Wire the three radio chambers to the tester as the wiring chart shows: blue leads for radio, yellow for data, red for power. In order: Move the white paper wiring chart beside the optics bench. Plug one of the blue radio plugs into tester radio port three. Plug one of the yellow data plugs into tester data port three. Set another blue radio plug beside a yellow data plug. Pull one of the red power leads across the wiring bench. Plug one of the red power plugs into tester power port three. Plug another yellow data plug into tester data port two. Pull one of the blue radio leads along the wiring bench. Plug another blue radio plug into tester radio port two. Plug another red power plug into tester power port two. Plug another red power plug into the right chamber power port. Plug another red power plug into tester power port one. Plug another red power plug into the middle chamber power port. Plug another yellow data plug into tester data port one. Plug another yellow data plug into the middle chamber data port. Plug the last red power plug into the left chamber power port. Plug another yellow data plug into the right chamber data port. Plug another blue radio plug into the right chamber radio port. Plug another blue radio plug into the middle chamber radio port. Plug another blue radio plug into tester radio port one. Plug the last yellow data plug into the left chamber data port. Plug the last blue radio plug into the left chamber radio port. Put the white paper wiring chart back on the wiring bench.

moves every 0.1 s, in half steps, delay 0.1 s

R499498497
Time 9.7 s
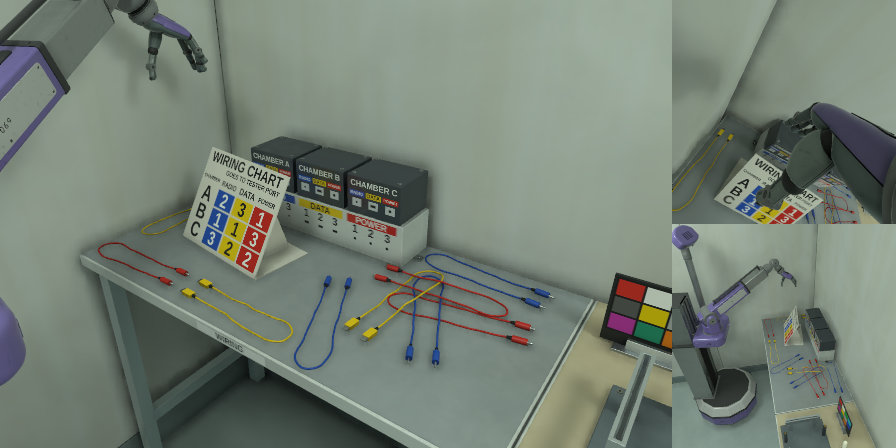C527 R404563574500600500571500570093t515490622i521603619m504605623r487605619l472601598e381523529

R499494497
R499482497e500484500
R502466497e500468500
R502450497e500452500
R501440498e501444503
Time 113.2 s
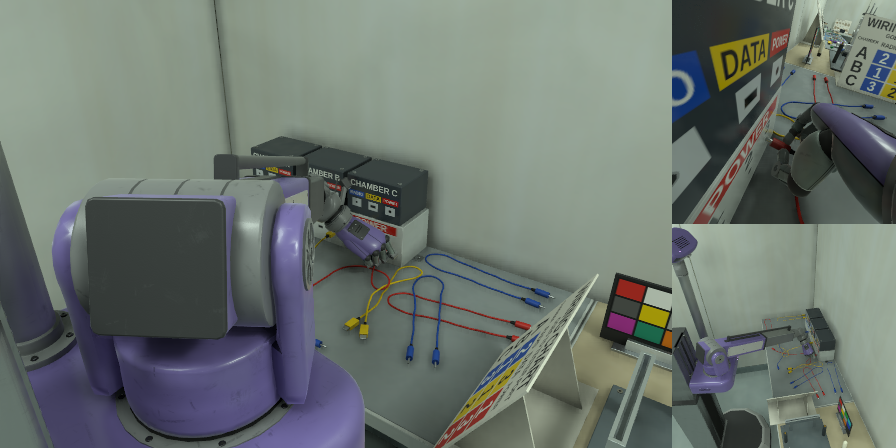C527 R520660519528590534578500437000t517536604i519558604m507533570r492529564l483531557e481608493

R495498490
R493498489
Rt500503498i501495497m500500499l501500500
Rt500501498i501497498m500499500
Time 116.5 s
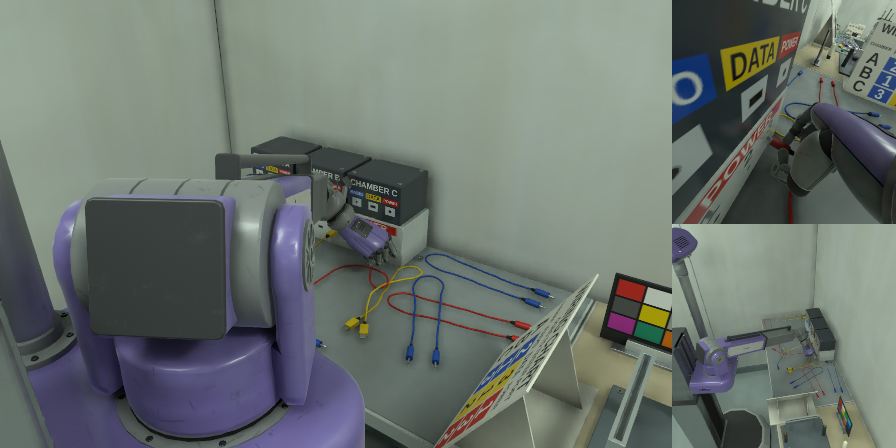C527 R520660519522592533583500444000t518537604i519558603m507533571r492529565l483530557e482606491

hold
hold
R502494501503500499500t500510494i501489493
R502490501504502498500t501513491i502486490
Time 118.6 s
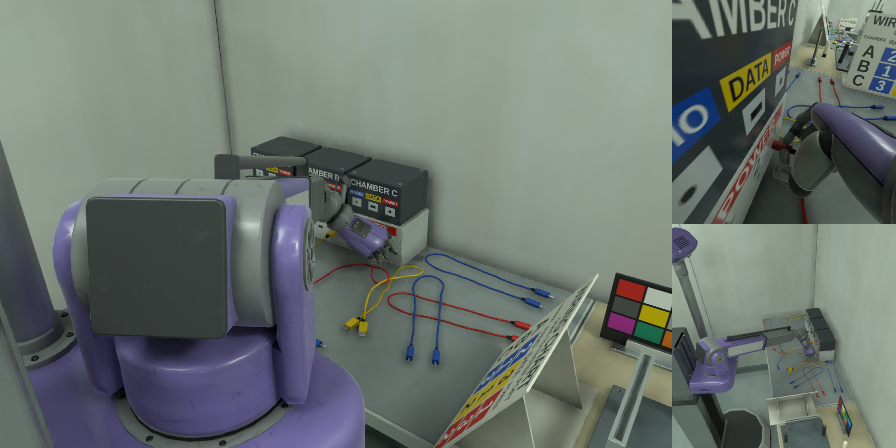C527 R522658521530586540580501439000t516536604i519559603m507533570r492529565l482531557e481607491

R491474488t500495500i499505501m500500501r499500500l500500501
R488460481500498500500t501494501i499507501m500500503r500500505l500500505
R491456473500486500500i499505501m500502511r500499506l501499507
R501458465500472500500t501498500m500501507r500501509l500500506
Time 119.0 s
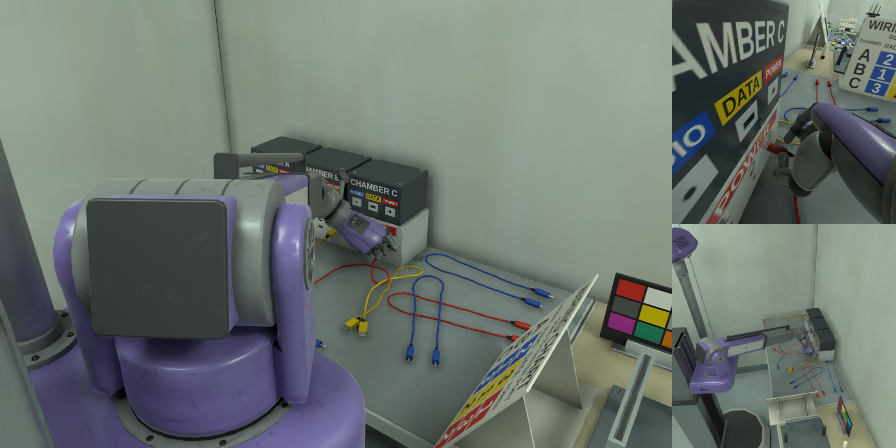C527 R520652518529586541581500442005t516530605i518565604m507533574r492529569l482530561e479602487

R516458448499456502500t501500499m500501506l500500506
R530456434499442502500m499501503r499502505l500502507
R543456419497434501500r499501503l500502506
R552460412497432501500m500501503l500501502
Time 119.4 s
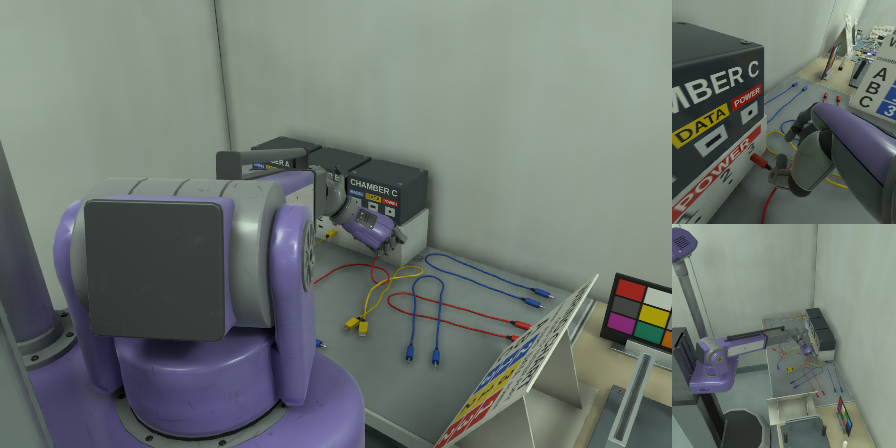C527 R524644507512587547596501473006t517529604i518566605m506534580r491531577l482532569e487594464

R559466412497434501500m500501503r500500501l500501502
R563470414497436501500m500501503
R563472414497438501500m500501503
R562472416497440501500m500501503
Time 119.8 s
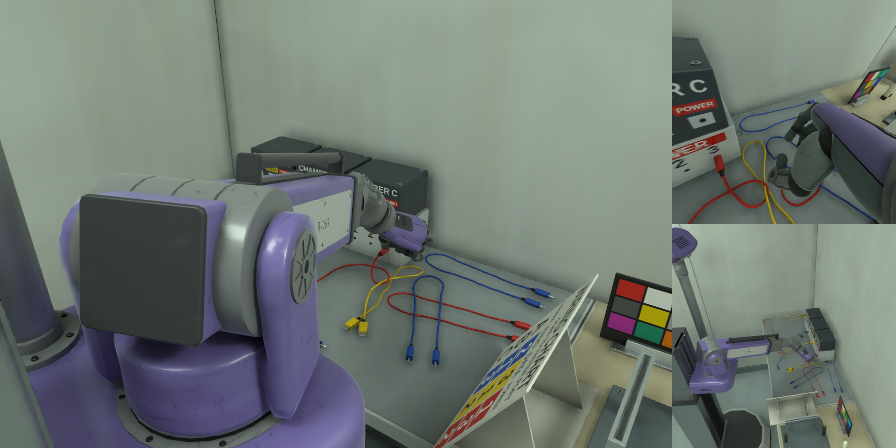C527 R533639493493588546599502512006t517529604i518566605m506535583r491531578l482532570e504587438

R553476429498448499500m500501503
R543482446499460497500
R526488469501476498500
R511494486
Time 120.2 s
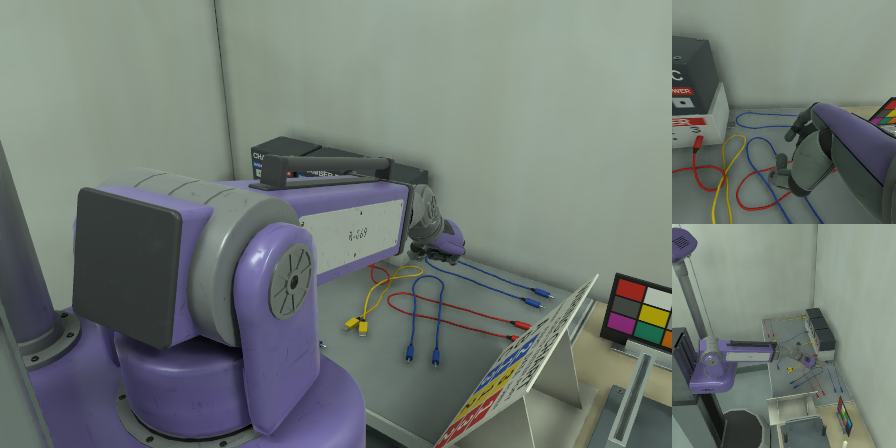C527 R542635480479589541590501543006t517529604i518566605m507536586r491531579l482532570e517584424

hold
hold
hold
B500502500
B499509500
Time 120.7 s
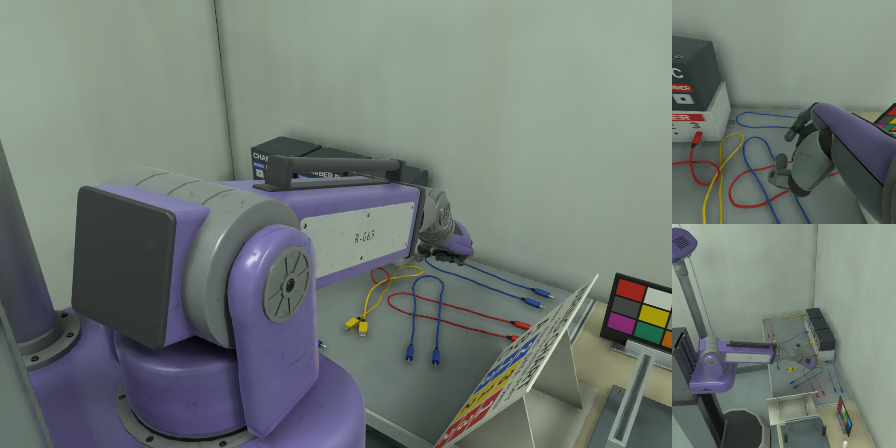C527 R543635479479589541590501544006t517529604i518566605m507536586r491531579l482532570e517584424

B498519500
B497529500
B497539500
B496548501
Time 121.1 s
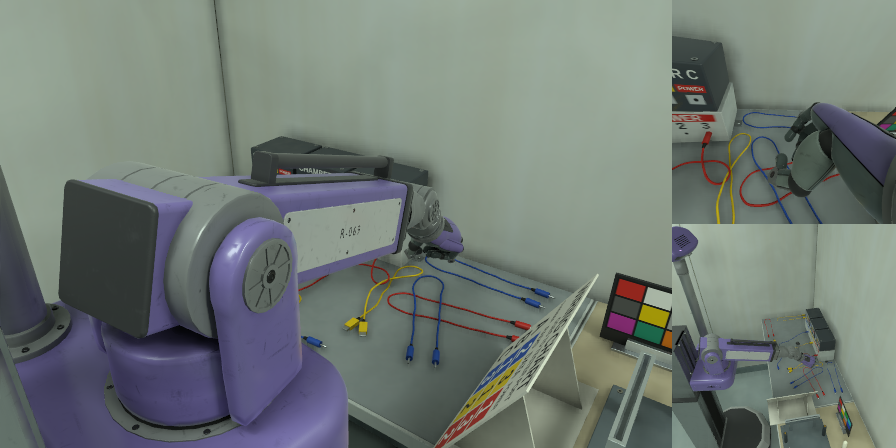C527 R534635486479589541590501544006t517529604i518566605m507536586r491531579l482532570e508584431

B495555501
B495562500
B494567500
B494569500
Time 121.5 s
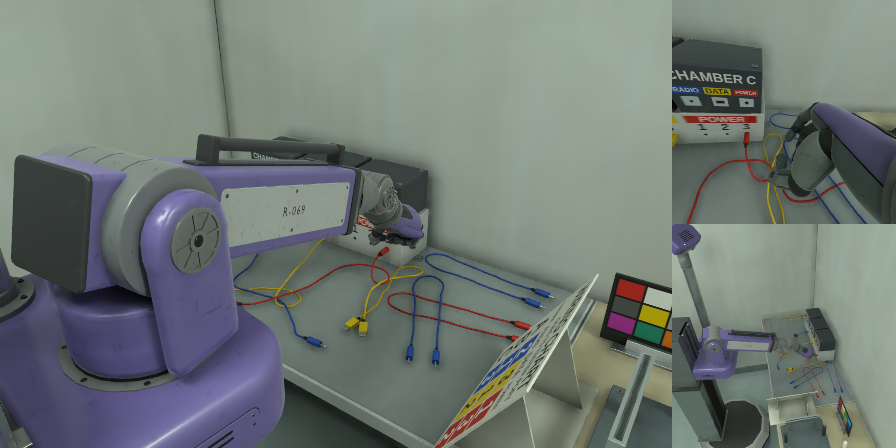C527 R515635503479589541590501544006t517529604i518566605m507536586r491531579l482532570e489584447

B494570501
B494569501
B494567500
B494563500
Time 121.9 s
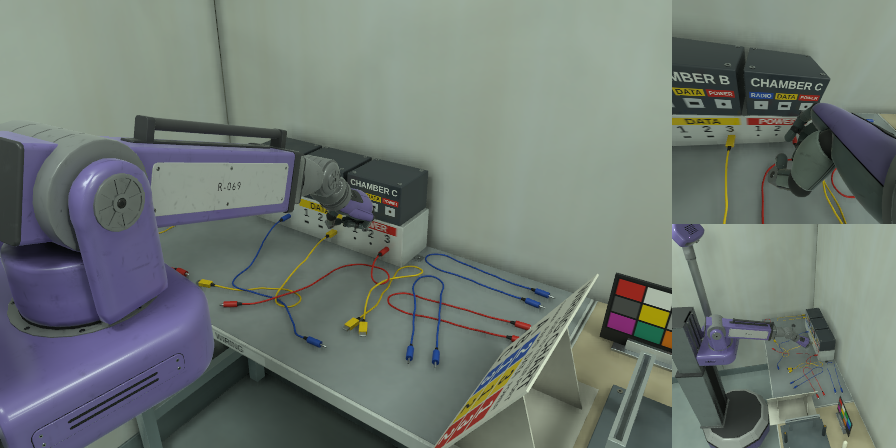C527 R495635520479589541590501544006t517529604i518566605m507536586r491531579l482532570e467584466

B495556500
B496548500
B497540500
B497531501
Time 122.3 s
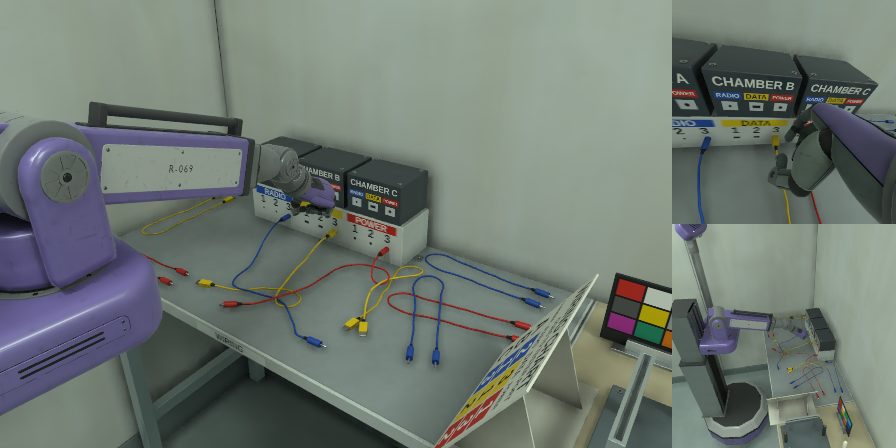C527 R478635534479589541590501544006t517529604i518566605m507536586r491531579l482532570e451584479

B498519501
B499509500
hold
hold
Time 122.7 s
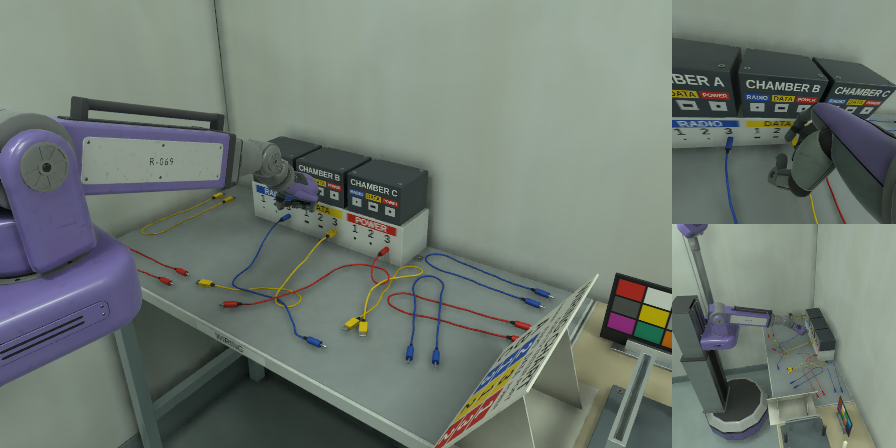C527 R472635539479589541590501544006t517529604i518566605m507536586r491531579l482532570e447584483

hold
hold
R508502486498486499500
R521504471495472497500
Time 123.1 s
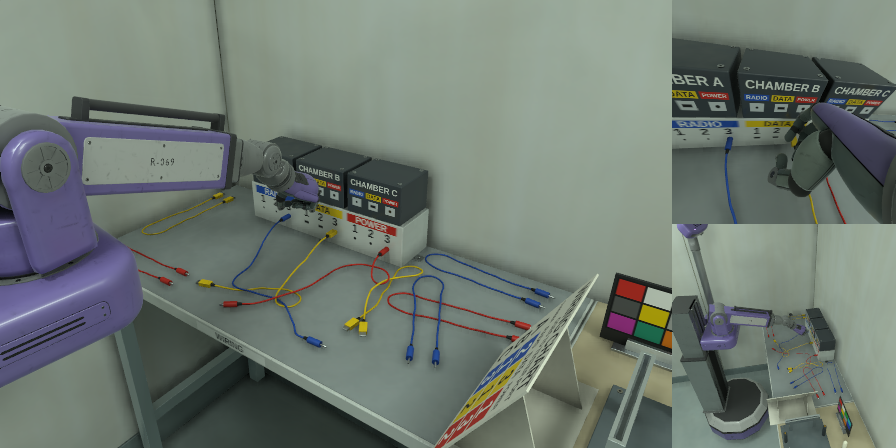C527 R472635539479589540590501545006t517529604i518566605m507536586r491531579l482532570e448584482

R535508451492452495500
R543510439490438494500
R547510433491428492500
R546510430494426491500
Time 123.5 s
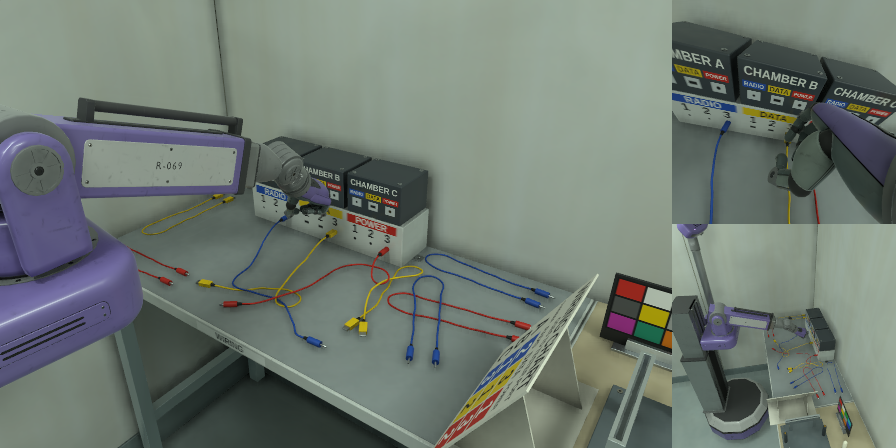C527 R478637529471592527570502571006t517529604i518566605m507536586r491531579l482532570e463584474

R545510429495428490500
R544512426495428490500
R542512425495426490500
R542512425495426490500
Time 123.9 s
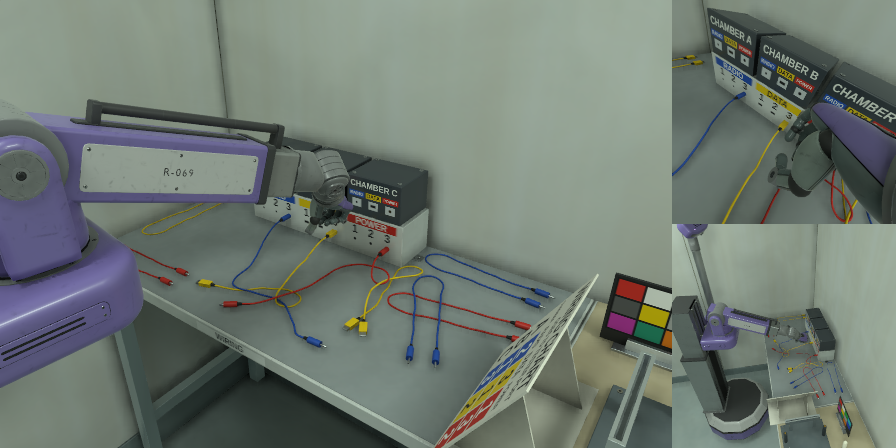C527 R486640515469595509530501595006t517530604i518566605m507536586r491531579l482532570e481586467

R542512425497426489500
R540514426497426489500
R540514426498426492500
R540514426498426496500
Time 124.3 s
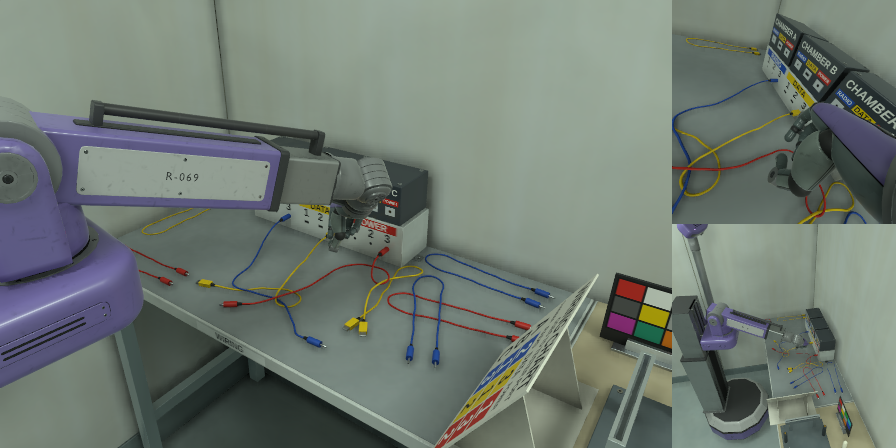C527 R494642500476597494482501598006t517530604i518566605m507536586r491531579l482532570e497587463

R538514427498426499500
R537516429494426501500
R535518432492426505500
R535522437490426505500
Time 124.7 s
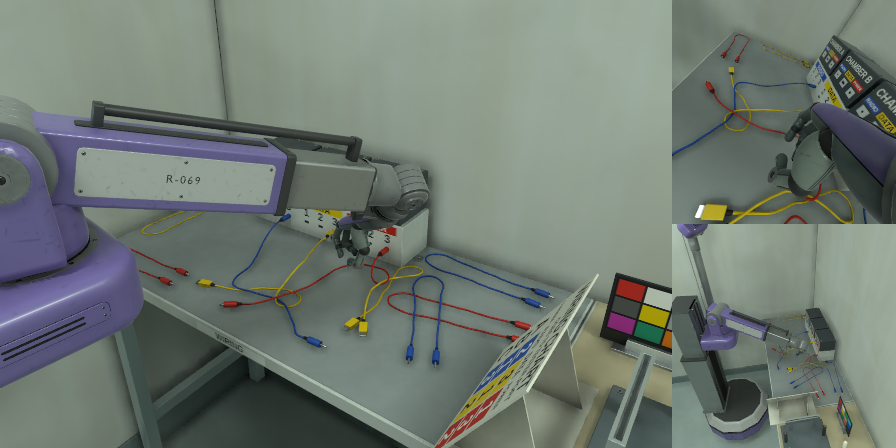C527 R502645486482597484438501578006t517529604i518566605m507536586r491531579l482532570e511590464

R529526443486428508500
R526530448482430505500
R518534457481436504500
R512532465482444503500
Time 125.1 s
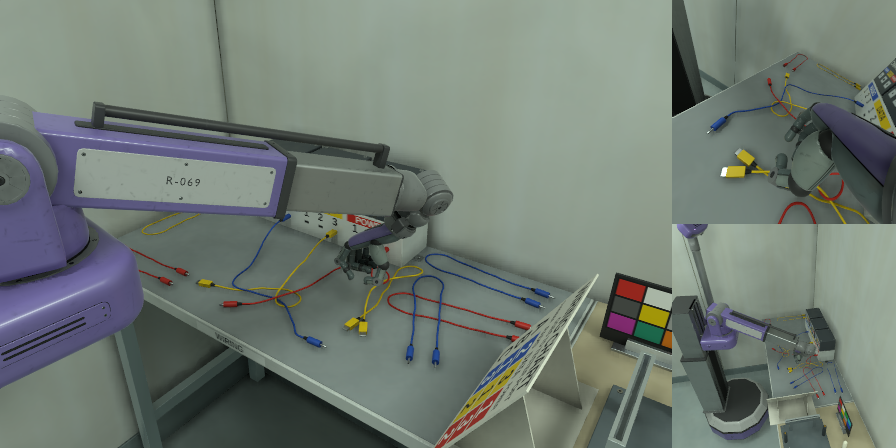C527 R508651474490594468407502537006t517529604i518566605m507536586r491531579l482532570e519597471

R506528475485458502500
R502522485490470501500
R501514491494482499500
R501508494496490500500
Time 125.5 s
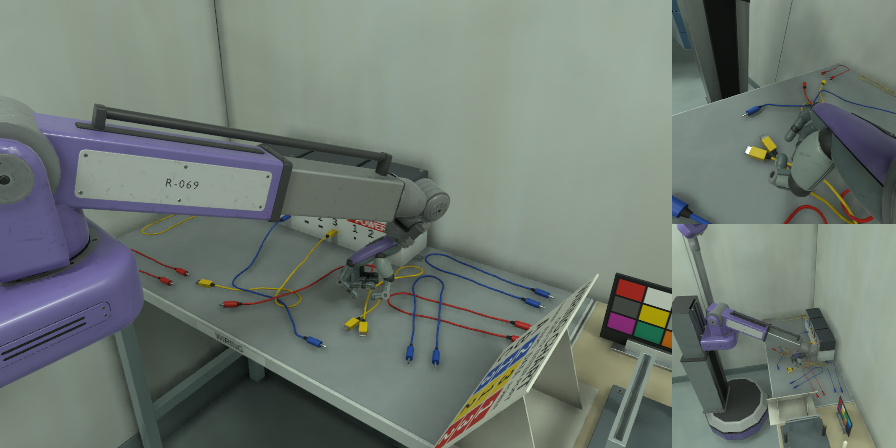C527 R509656471496592461401503516006t517529604i518566605m507536586r491531579l482532570e518602477

hold
hold
hold
hold
hold
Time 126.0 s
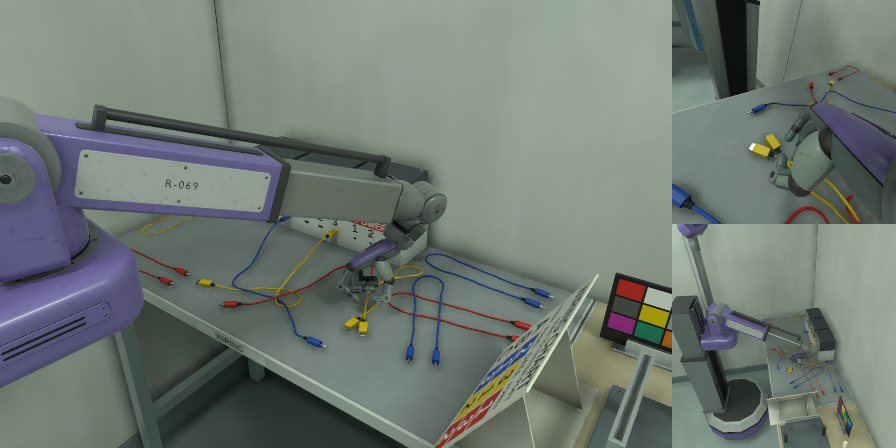C527 R509657470497591459401503513006t517529604i518566605m507536586r491531579l482532570e518603478

R498500499
hold
hold
R498498499
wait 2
R497500486501498498500t500501500i500499500r500500499
R495504471501496498500t501504499i501496499m500500498r500500497l501500499
R493508451501494498500t500501500i500499500m500501500r500500499l500500501
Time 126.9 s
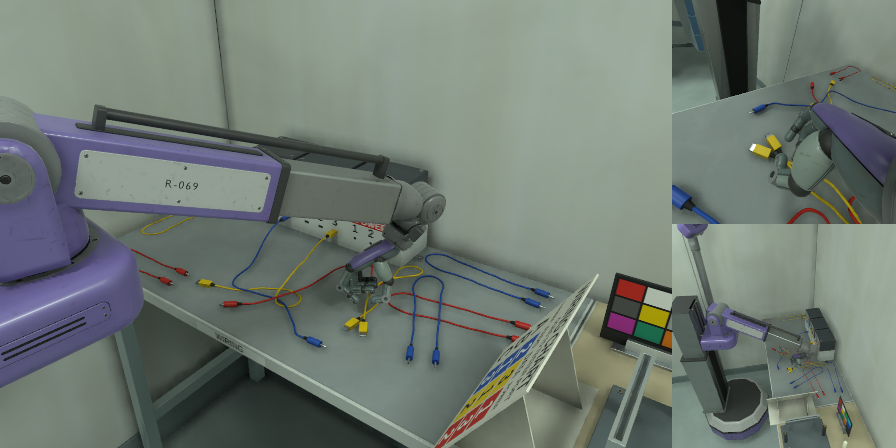C527 R508657468498592460401504512005t518531604i518565604m507536586r491531578l482532570e517603476

R492512441501492498500m500500501
R492516448
R496518462502494501500
R498526477
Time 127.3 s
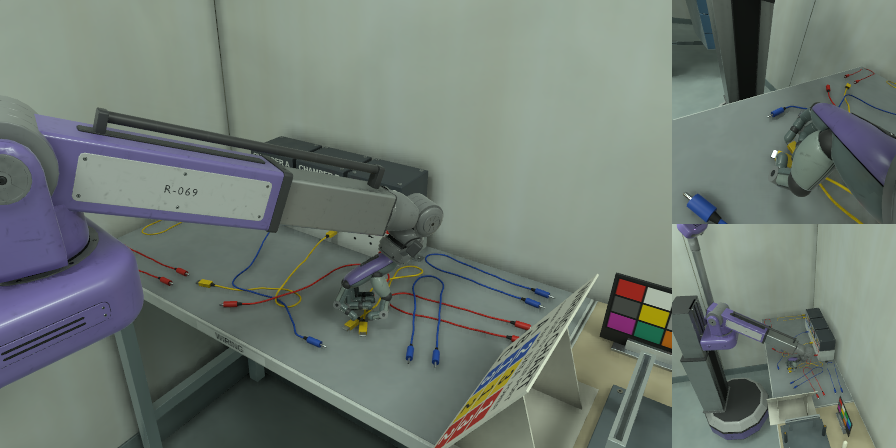C527 R507660459500592461400504508005t517531604i518564605m507536587r491531578l482532570e515605468

R498534485500498500500
R498534492
R499528497
R500516507
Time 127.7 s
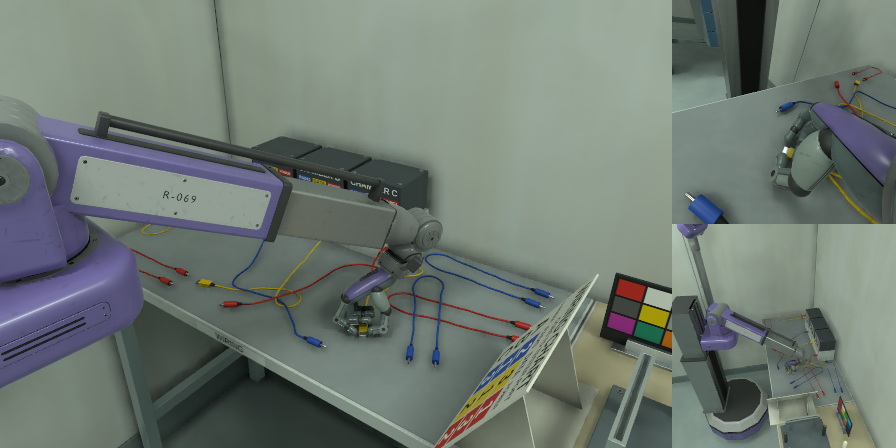C527 R507666457500592461400504507005t517531604i518564605m507536587r491531578l481532570e515610467

R500508514
R502508527
R503508533r501501500
R504508524
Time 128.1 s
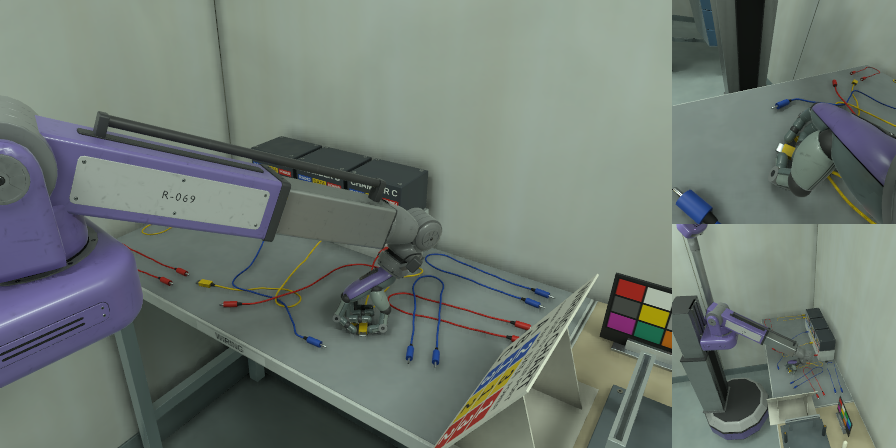C527 R507666461500592462400503507005t517531604i518564605m507536587r491531578l481532570e515611470

R503510511t500502500i500499500
Rt500505500i500496500
R501510503
Ri500495499
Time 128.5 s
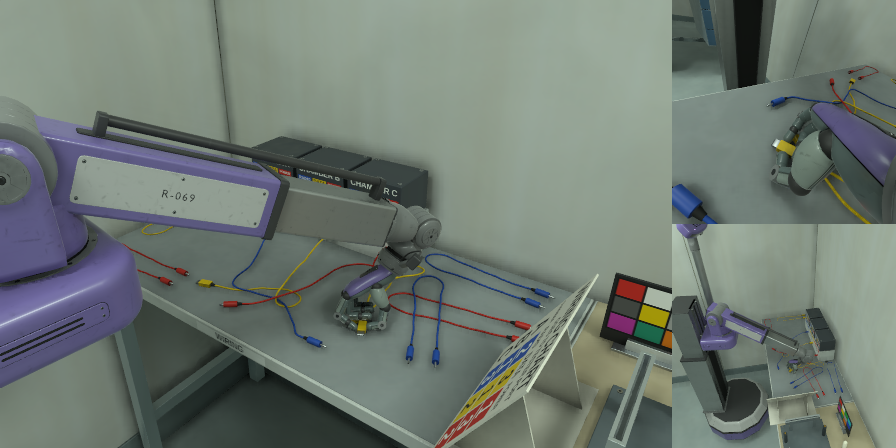C527 R507666462500592462400503507000t517534604i519562605m507536587r492531577l481532571e515611471

Rt501500499i500499499m500500499l501500500
Rt501504497i501496498m500499497r500499497l501500497
Rt501508495i501494496m500498496r500499496l502499496
Rm500498496r500499496
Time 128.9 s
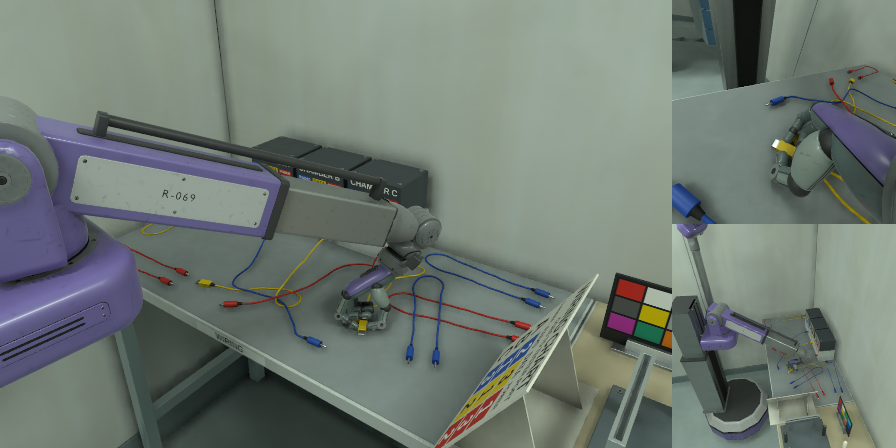C527 R507667462500592462400503507000t518534603i519560604m506535585r492531575l482532568e515611471

Rt501510496i501492497m500498496r500499496l502500496
Rm500498496r500499496l502500496
Rm501498496r500499496l501500496
R501502498m501499496r500499496l501499496
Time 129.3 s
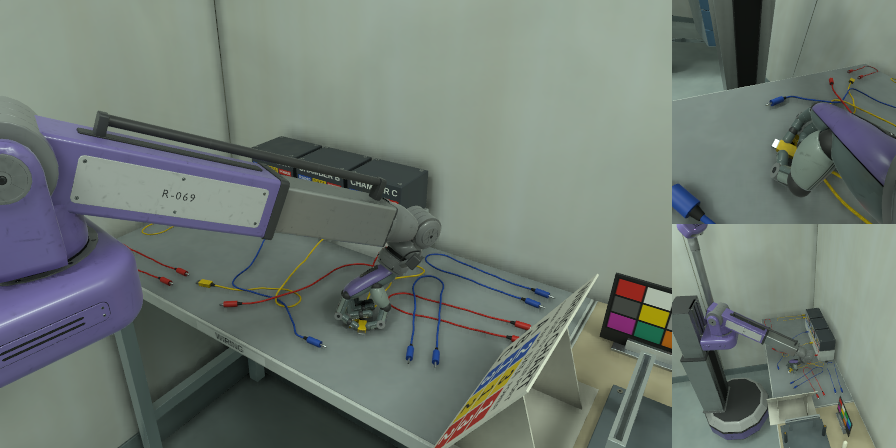C527 R507667462500592461400503507000t518534604i519560604m506534581r492530571l483531563e515611472

R501494498m501499496r500499496l501500496
R501486498t501509495m500499496r500499496
R501478498t501508495i501493496m500499496r500499496l500500498
R498470499t500505497i500496497m500499496r500500496l500500498
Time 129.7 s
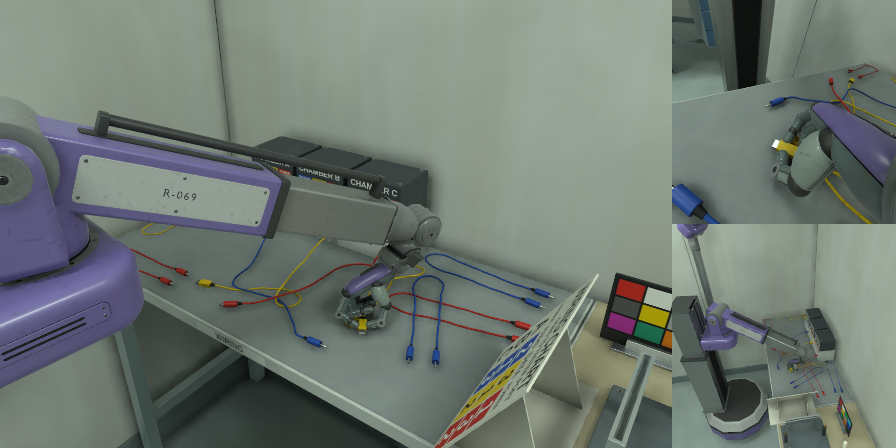C527 R507665462501592461400504507000t518535604i519561605m507532576r492529567l483531559e515609472

R498466499t500504498i500496498m500499496
R500468500m500500497r499501498l501501501
R500476500
R498486499m500501500
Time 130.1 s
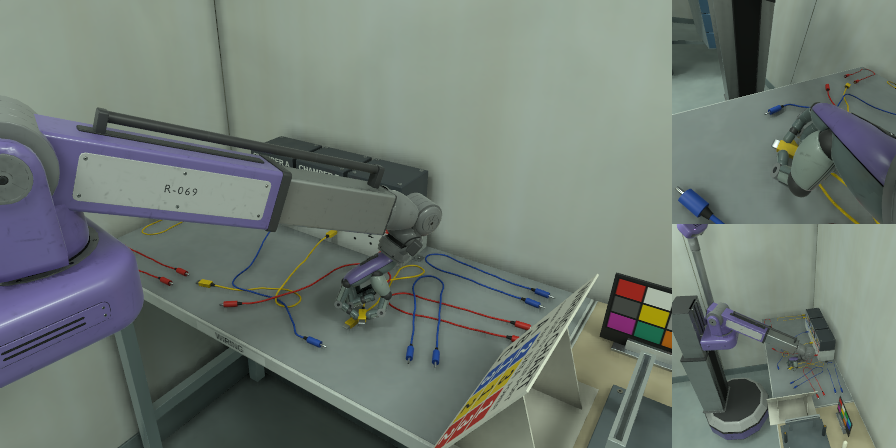C527 R507659462501592461400504507000t517535604i518561605m507532572r492529565l483531558e515604471

hold
R501498498
hold
hold
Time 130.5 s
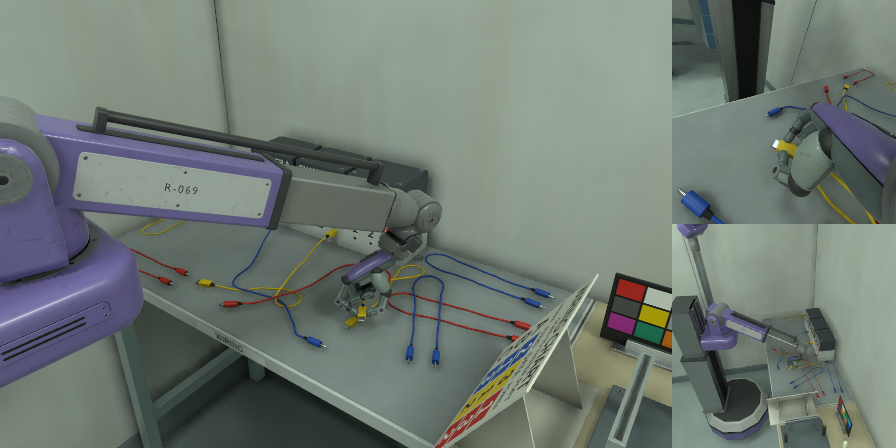C527 R508658462501592461400504507000t517535604i518561605m507533572r492529565l483531558e515604471

hold
R497488501503512499500
R498480503504528500500
R496472507507548500500
R493470512508562498500
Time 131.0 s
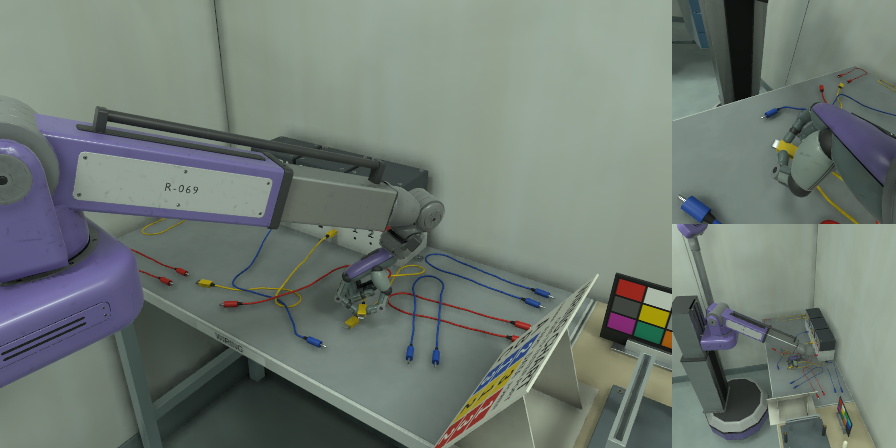C527 R507656463496593462402504519000t517535604i518561605m507533572r492529565l483531558e517601467

R488472519509570496500t501505497i501494497m500500499
R485480524509574496500t501506497i501493497m500500498r500500498l501500500
R483486527508574495500t501507496i501493496
R481492531507574497500t501508496i501492496
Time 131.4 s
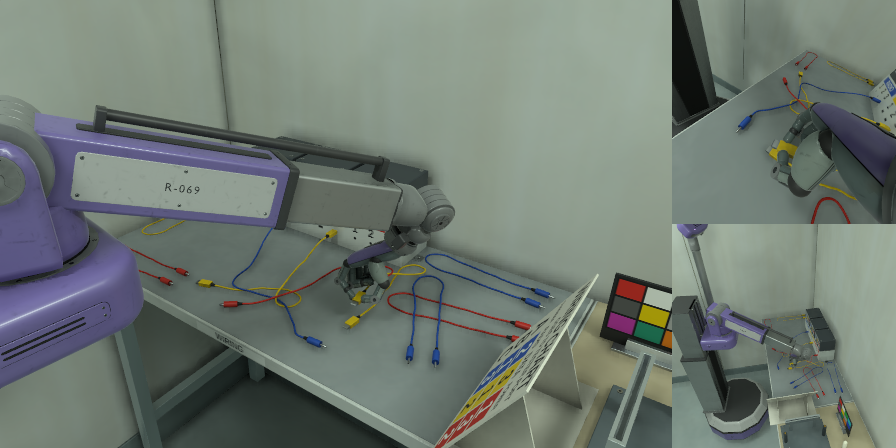C527 R504651468482595473425504566000t517535604i518561604m507533571r492529565l483531557e515596456

R480494532505574496500t502509495i502491495m500500499
R480498535504574498500
R479500537503574499500
R479502537502574501500t501509495
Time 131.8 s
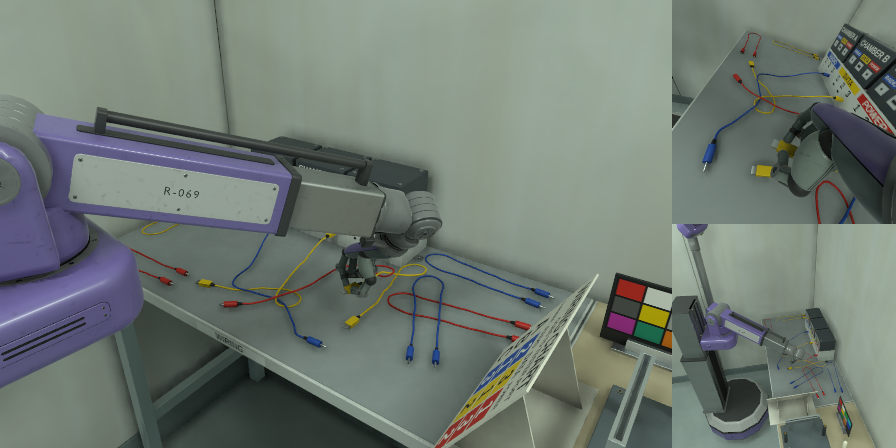C527 R501651474474595484459504591000t517535604i519561604m507533570r492529565l483531557e505595449

R478504536501574503500
R478506536501574503500
R480508535502574504500
R479512534502574504500
